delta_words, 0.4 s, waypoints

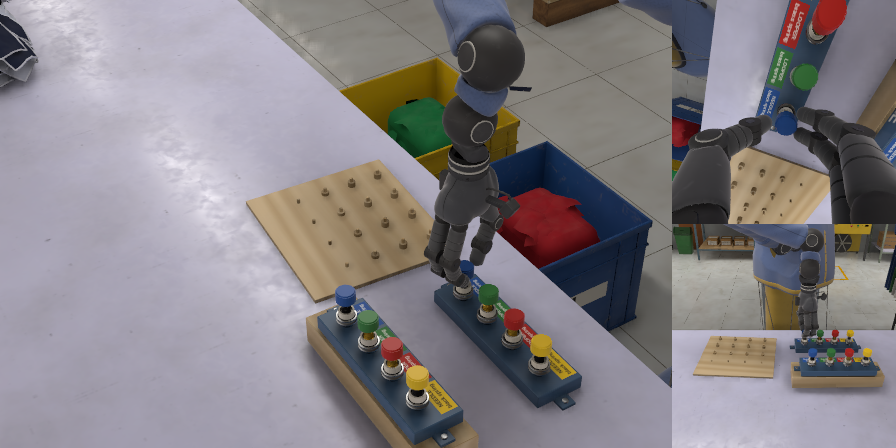R 151 1130 1312, 1 100 0, -70 0 -71, 30, tips 0 -27 176, 15 26 178, -15 25 179. Base. Camera 2124, -3 62 78, 100 4 0

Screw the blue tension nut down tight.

R left 1 away 1 ccw 17 open 1t500500500i500500500m500502500 B500500500
